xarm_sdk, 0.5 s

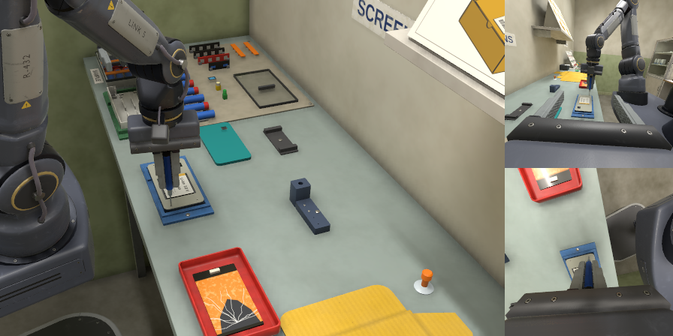R 294 -197 77, 0 0 -100, -93 38 0, 12. L 371 100 164, -20 -98 0, -98 20 0, 94. Base. Camera -14 -908 640, 46 68 -58, 83 -55 1
right.set_servo_cartesian([293.9, -197.0, 76.8, -179.9, 0.1, -112.3])
right.set_gripper_position(94)
left.set_servo_cartesian([371.3, 100.3, 163.6, 35.5, -89.9, 42.8])
left.set_gripper_position(723)
base.move(0.0, 0.0, 0.0)

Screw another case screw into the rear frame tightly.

right.set_servo_cartesian([294.4, -196.5, 79.0, -180.0, 0.2, -76.5])
right.set_gripper_position(0)
left.set_servo_cartesian([371.2, 100.1, 163.6, 49.8, -89.9, 28.4])
base.move(-0.1, -0.1, 0.0)
